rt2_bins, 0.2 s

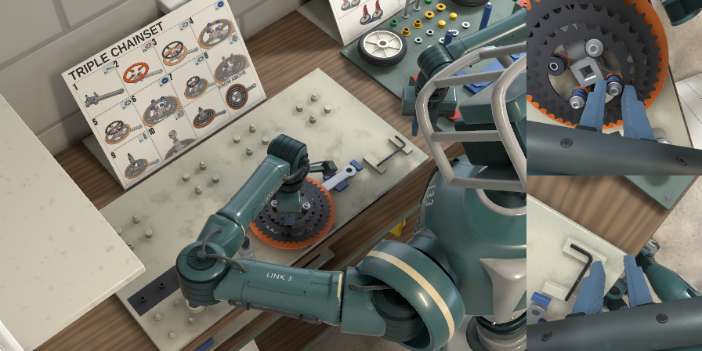R 331 -253 77, 0 -1 -100, -76 -65 0, 23. L 401 109 63, 0 0 -100, -72 69 0, 19. Base. Camera -178 693 1347, 43 -39 -81, -71 -70 -4

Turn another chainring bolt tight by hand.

0 128 128 128 128 128 128 202 128 128 128 128 128 219 212 128 128 128
